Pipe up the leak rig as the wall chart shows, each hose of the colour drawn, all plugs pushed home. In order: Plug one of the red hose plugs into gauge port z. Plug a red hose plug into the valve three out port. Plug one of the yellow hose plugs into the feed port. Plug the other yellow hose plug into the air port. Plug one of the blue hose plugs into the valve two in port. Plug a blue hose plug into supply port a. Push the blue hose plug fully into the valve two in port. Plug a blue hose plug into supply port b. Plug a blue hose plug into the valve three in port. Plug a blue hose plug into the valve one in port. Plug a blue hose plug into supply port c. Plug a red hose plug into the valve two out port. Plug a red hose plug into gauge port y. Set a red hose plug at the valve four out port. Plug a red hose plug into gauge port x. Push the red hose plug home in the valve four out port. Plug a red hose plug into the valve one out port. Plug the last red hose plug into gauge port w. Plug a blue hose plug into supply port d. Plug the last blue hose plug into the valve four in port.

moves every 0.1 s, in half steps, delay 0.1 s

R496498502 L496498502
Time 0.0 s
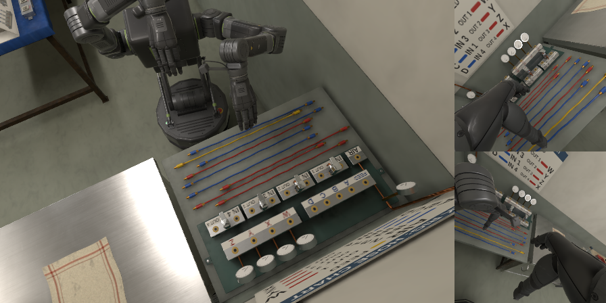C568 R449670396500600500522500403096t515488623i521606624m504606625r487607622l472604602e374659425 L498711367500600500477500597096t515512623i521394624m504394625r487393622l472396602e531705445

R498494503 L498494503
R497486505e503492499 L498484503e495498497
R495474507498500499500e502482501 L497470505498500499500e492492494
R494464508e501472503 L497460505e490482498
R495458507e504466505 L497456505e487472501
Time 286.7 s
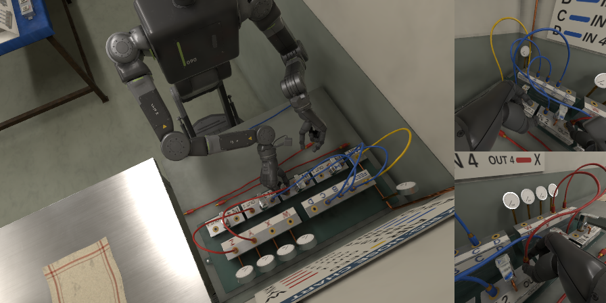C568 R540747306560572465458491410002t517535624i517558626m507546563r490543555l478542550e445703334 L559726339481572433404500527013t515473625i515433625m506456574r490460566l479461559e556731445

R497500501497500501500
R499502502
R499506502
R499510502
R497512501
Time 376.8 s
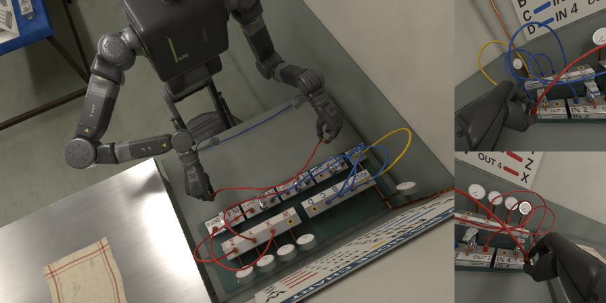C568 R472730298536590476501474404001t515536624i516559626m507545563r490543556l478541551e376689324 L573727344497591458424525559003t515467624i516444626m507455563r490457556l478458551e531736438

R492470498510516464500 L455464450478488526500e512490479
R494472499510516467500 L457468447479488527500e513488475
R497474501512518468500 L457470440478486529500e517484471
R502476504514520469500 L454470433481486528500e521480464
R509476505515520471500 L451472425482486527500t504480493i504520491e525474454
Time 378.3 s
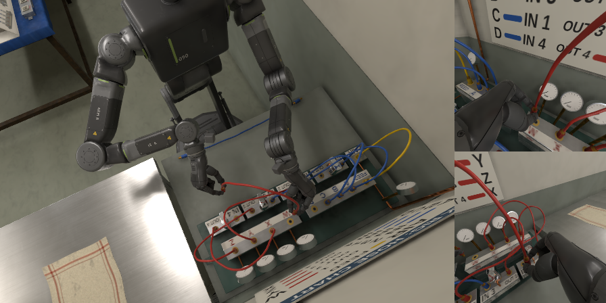C568 R483718301564572474462500407001t515536624i516559626m507545563r490543556l478541551e385694324 L542721281480572434406505533002t515466624i516444626m507455563r490457556l478458551e536711398

L495534485e483500490
L499522495e491502495
L500510500t504470487i506530484m500499499
Lt503478492i504523490m500499498r500499499
L501498503500498500500t502483494i503518493
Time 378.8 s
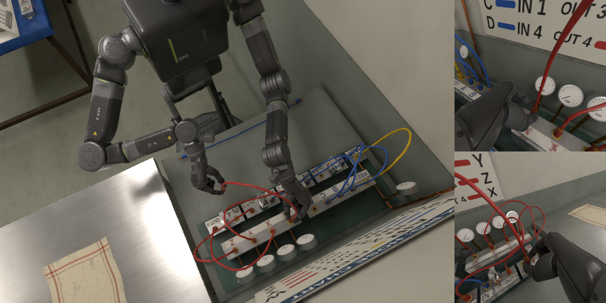C568 R483718301564572474462500407001t515536624i516559626m507545563r490543556l478541551e385695324 L540728278480572433406505533002t515466624i516444626m507455562r490457556l478458551e532711396

Lm499500500
Lt503483494i503519492
hold
hold
R502496504
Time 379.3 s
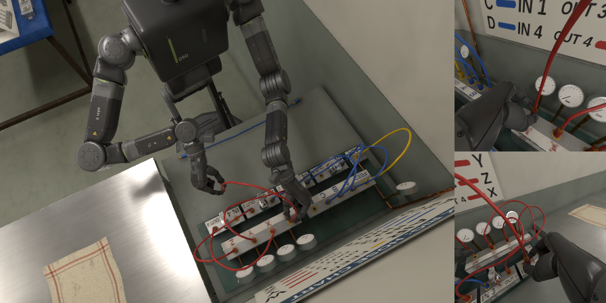C568 R483718301564572474462500407001t515536624i516559626m507545563r490543556l478541551e385695324 L540728277481572433406505533003t516467624i516444626m506454562r490456555l478458550e532711396

R504496505 L504498505
hold
hold
hold
hold
L501504503498500499500
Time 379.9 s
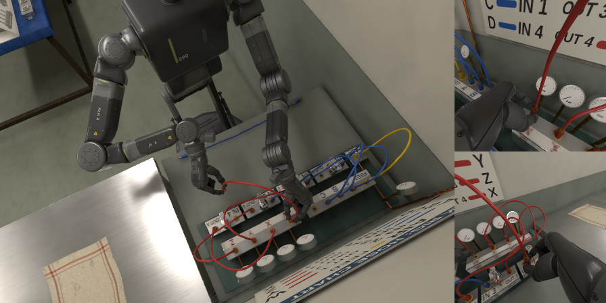C568 R483718301564572474462500407001t515536624i516559626m507545563r490543556l478541551e386695324 L541728278481572433406505533003t516467624i516444626m506454562r490456555l478458550e532711396

L501510503
L500514504
L500512504
L501512503
L501510503
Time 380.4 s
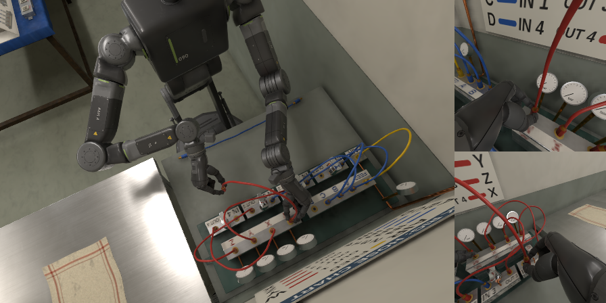C568 R483718301564572474462500407001t515536624i516559626m507545563r490543556l478541551e386695323 L541731278481572433406505533003t516467624i516444626m506454562r490456555l478458550e532712397

L501510503
L501512503t502478492i504522490r500500501
L501512503501500498500t502475490i505525488
Lt503471488i506529486
Lt503468486i507532483
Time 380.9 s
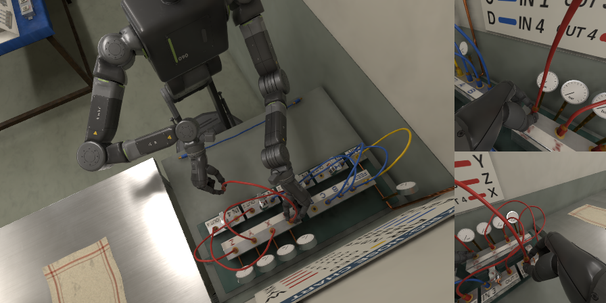C568 R483718301564572474462500407001t515536624i516559626m507545563r490543556l478541551e386695324 L541732278481571432406507533002t516467624i516444626m506454562r490456556l478458550e531713397

Lt503465483i507534480
Lt504464482i508536479
hold
Li508536478
hold
Lt504463481i509538477
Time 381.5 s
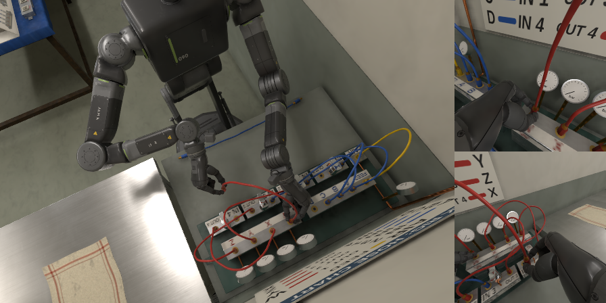C568 R483718301564572474462500407001t515536624i516559626m507545563r490543556l478541551e386695324 L541733278482571433406506533002t516466624i516444626m506454562r490456556l478458550e531713397

L500510504t504461479i509539475
L498518508
L498526508501500498500
L498532508
L498536508
L498540508
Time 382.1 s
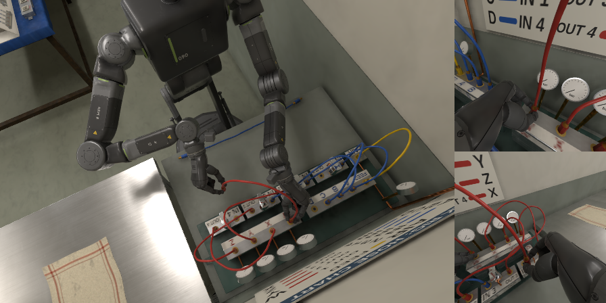C568 R483718302564572474462500407001t515536624i516559626m507545563r490543556l478541551e386695323 L540734278482570431406508533001t517464623i516442626m506454562r490456556l478458550e531714398

L499538506
hold
L501520505
L503508502
L503506502
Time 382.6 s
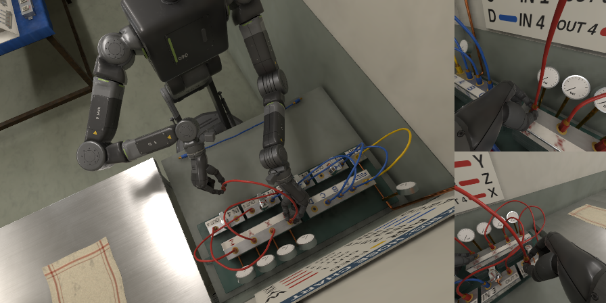C568 R483718302564572474462500407001t515536624i516559626m507545563r490543556l478541551e386695324 L540735278482571432406508533000t518463623i516441626m506454562r490456556l478458550e530714398

hold
hold
L502502504t502470486i507535481
L502496504t500488496i502515495
L502496504t500501500i500499500
L503494506
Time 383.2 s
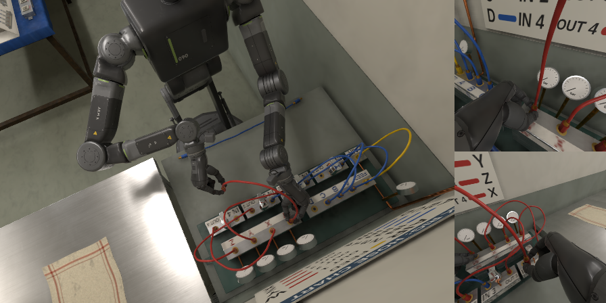C568 R483718301564572474462500407001t515536624i516559626m507545563r490543556l478541551e386695324 L541734278482572433406507533001t518464623i516442626m506454562r490456556l478458550e530714397

L504488514t500501500i500498500
L507476523t500501499i500498499e518502513
L512458539t500504499i499494499m500500501r500501501l500500501e530506524
L515448553t499507500i499493499m500499504r500502503l500502504e535510532
L514452562t498505501m500501504r500504505l501502506e535514539
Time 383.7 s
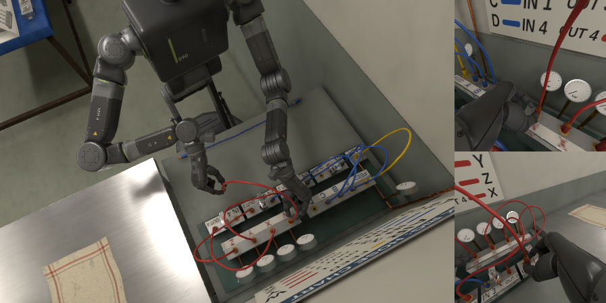C568 R483718301564572474463500407001t515536624i516559626m507545563r490543556l478541551e386695324 L542729284482572433406507532008t518468623i515436626m506454563r490457557l478458551e536716403

L514464566i500498500m500501506r500502506l500501503e536514545
L517470577t498501501l501502503e545512554
L521466587i500501500m500503505r500500502l501501503e547512562
L521466591m500501505r500500502l501501503e543512565
L520466593m500501504r500500502e540510566
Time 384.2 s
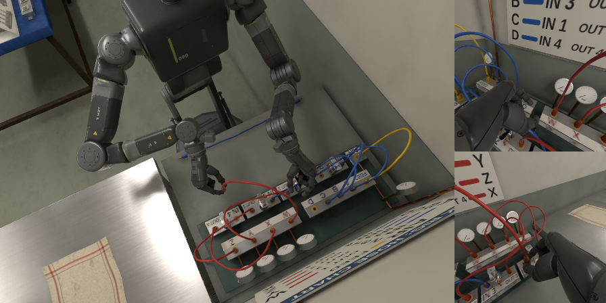C568 R483718301564572474462500407001t515536624i516559626m507545563r490543556l478541551e386695324 L546720301482572433406507532013t515473624i515432626m506456570r490460563l479461557e544718414

L517468585r500500502l500500502
L516472572m500499502r500500502l500500501
L509482547m500499501
L505490524
hold
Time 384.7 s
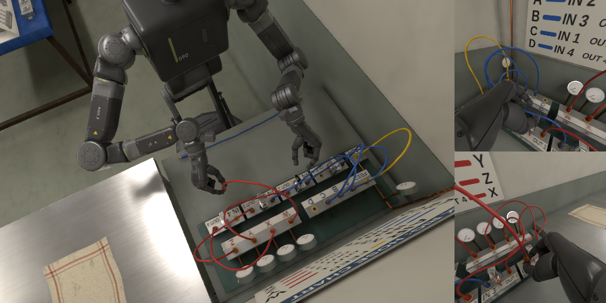C568 R483718302564572474462500407001t515536624i516559626m507545563r490543556l478541551e386695324 L550713320482572433406507532013t515473624i515433625m506457574r490460566l479461560e552720428

hold
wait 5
L499498502
hold
hold
B500500505
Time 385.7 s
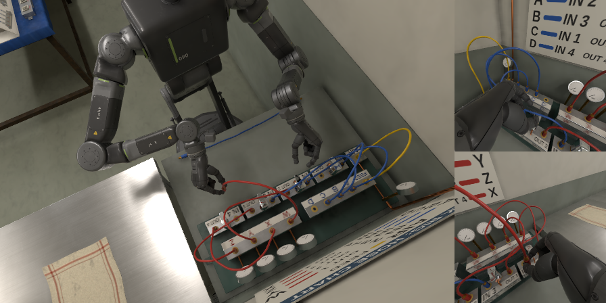C568 R483718301564572474462500407001t515536624i516559626m507545563r490543556l478541551e386695324 L550713321482572433406507533013t515473624i515433625m506457574r490460566l479461560e552720428

B501500517
B502500534
B503499550
L502498501 B503499561
B503499566
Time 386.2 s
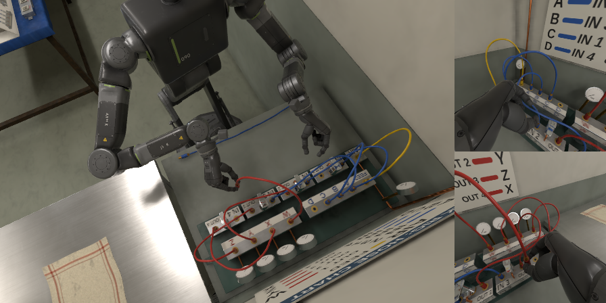C568 R498718305567572481473500404001t515536624i516559626m507545563r490543556l478541551e396695317 L562713332490572431403507522013t515473624i515433625m506457574r490460566l479461560e552720436

B504500564
B503500557
B502500545
B501499528
hold
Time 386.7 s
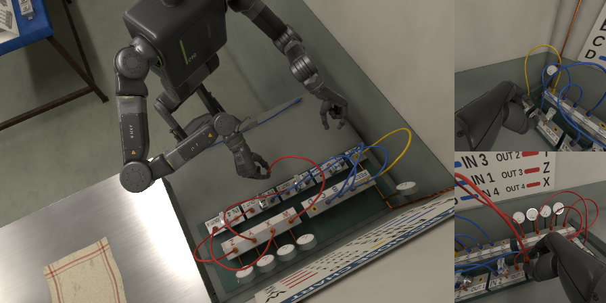C568 R523718316569572496494500400001t515536624i516559626m507545563r490543556l478541551e423695306 L580713355504572431400507501013t515473624i515433625m506457574r490460566l479461560e548720458

hold
hold
hold
hold
hold
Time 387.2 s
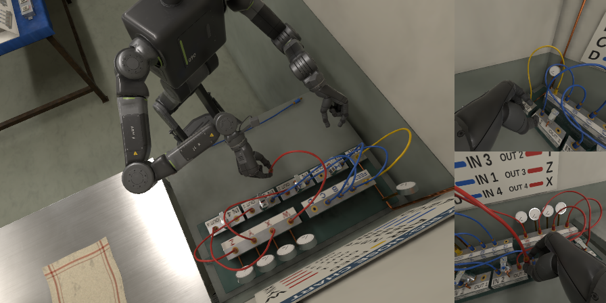C568 R523718316569572496494500400001t515536624i516559626m507545563r490543556l478541551e423695306 L580713355504572431400507501013t515473624i515433625m506457574r490460566l479461560e548720458

hold
hold
hold
Le480516489
Le456534474
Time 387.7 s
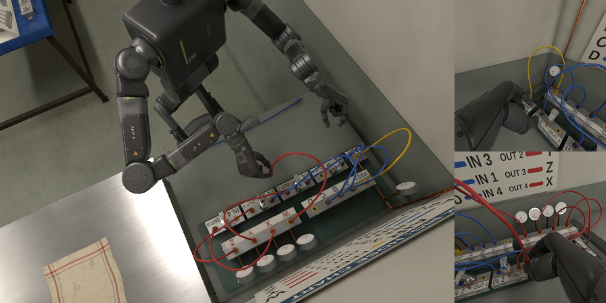C568 R523718316569572496494500400001t515536624i516559626m507545563r490543556l478541551e423695306 L580713355504572431400507501013t515473624i515433625m506457574r490460566l479461560e548720458

Le442542463
L498498501e436540460
Le432534455
Le430530452
Le433524453
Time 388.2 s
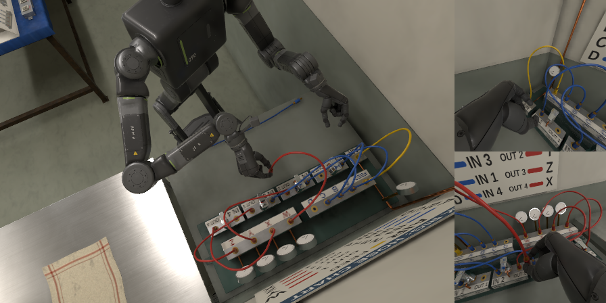C568 R523718316569572496494500400001t515536624i516559626m507545563r490543556l478541551e423695306 L580713355504572431400507501013t515473624i515433625m506457574r490460566l479461560e533729448

Le453514467
L500498503
hold
hold
R524496519500508500500 L491510529507502496500e512506532
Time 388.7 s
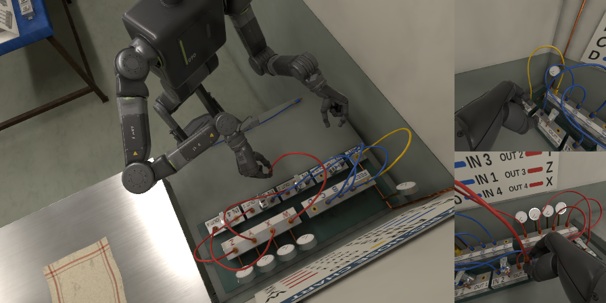C568 R523718315569572496494500400001t515536624i516559626m507545563r490543556l478541551e423695306 L580713355504572431400507501013t515473624i515433625m506457574r490460566l479461560e524732442

R550496536497518500500 L482522558516506494500e513512558
R574494552496524501500t503519493i503481492 L476534582523508493500e505516573
R585494559497528500500t503517494i503483493 L474538592528508492500e496514578
R589498560497530500500t503519493i504481492 L469542596529508491500e494512585
R585504556497528500500t502517494i503483494 L468542594529510491500
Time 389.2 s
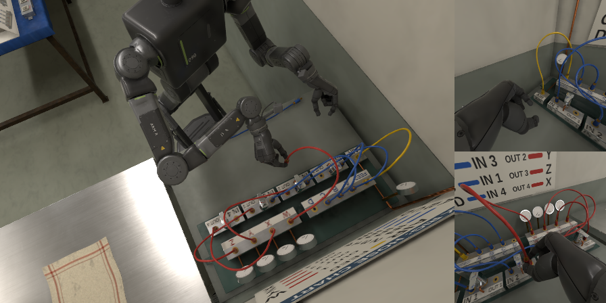C568 R539718325567572482476498403001t516536624i516559625m507545563r490543556l478541551e447699313 L574721373506583444401512508013t515473624i515433625m506457574r490460566l479461560e525735456

R582520546498524501500 L466542593529510491500
R577540537498520501500e585506577 L466540593530510492500
R564564522497514500500t502519493i502481492e558510564 L466542593530510492500
R553578507499508498500t503523491i504478490e535516552 L467542590532510491500
R543586492t503526489i505474488e520520541 L470538579533510490500
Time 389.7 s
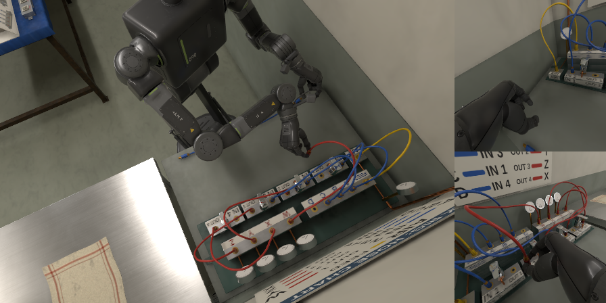C568 R559728334562572468458496409001t516536624i516559625m507545563r490543556l478541551e472702333 L566733398509594467403516520013t515473624i515433625m506457574r490460566l479461560e521736480

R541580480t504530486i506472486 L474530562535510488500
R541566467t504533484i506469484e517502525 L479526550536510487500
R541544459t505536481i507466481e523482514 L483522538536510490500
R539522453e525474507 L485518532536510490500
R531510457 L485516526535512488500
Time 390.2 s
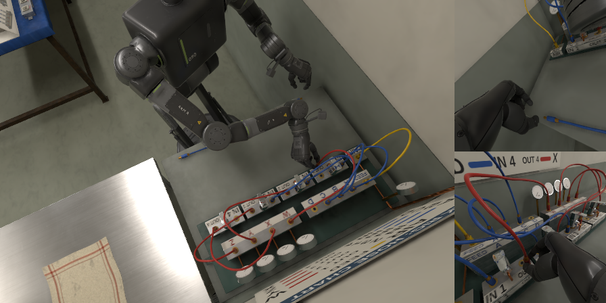C568 R570745328562572468457496410000t516537624i516558625m507545563r490543556l478541551e478703342 L561741414517599497408517534013t515473624i515433625m506457574r490460566l479461560e521732494

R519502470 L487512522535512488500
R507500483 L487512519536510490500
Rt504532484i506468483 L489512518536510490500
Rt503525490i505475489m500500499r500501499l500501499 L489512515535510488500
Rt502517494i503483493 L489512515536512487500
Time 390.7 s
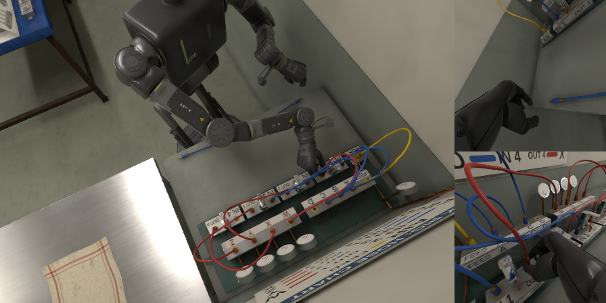C568 R574746323562572468458496410000t516537624i516559625m507545563r490543556l478541551e481701343 L559745420528593526413513548013t515473624i515433625m506457574r490460566l479461560e525730494

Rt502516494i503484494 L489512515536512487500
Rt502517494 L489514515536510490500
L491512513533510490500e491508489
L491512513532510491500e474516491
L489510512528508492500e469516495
